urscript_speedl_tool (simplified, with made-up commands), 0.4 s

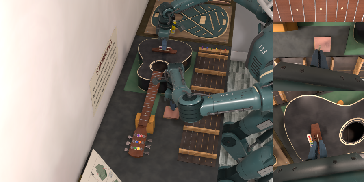R 113 1273 1674, -2 100 -1, -23 -1 -97, 8. L 136 1315 1295, 0 100 0, 46 0 89, 4. Base. Camera 2086, -1 69 73, 100 2 0

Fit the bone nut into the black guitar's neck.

right: speedl(in_tool([0.000, -0.014, 0.023, 0.00, 0.00, 0.00]), a=5)
right: rq_move(234)
left: speedl(in_tool([0.054, -0.146, -0.120, 0.00, 0.00, -0.17]), a=5)
left: rq_move(255)
set_base([0.000, 0.000, 0.000])
